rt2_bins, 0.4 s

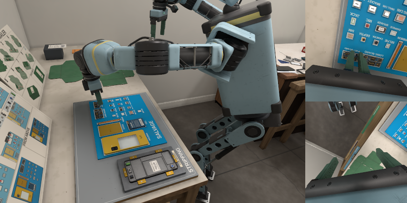R 425 77 271, 0 0 -100, 0 100 0, 110. L 532 450 42, -9 -10 -99, -73 69 0, 12. Base. Camera 50 990 518, 32 -77 -56, -91 -42 5

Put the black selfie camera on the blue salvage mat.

0 128 128 128 128 128 128 0 88 161 139 134 124 186 227 128 128 128
